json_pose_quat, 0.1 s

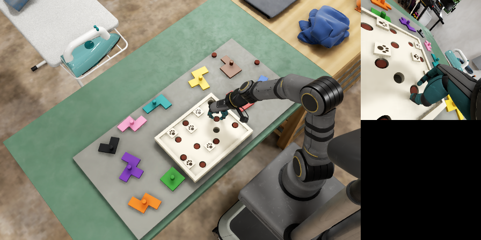R 441 34 48, 0 0 -100, 77 64 0, 15, tips 13 20 104, 13 56 106, 6 38 53. Base. Camera 4 559 1323, 36 -29 -89, -66 -75 -3
{"arm": {"position": [0.441, 0.034, 0.048], "rotation": [0.000, 0.425, 0.905, 0.001], "gripper": 0.015, "thumb": [0.013, 0.020, 0.104], "index": [0.013, 0.056, 0.106], "middle": [0.006, 0.038, 0.053]}, "base": [0.000, 0.000, 0.000]}

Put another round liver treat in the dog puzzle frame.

{"arm": {"position": [0.442, 0.034, 0.049], "thumb": [0.013, 0.021, 0.104], "index": [0.013, 0.058, 0.106], "middle": [0.006, 0.037, 0.059]}}
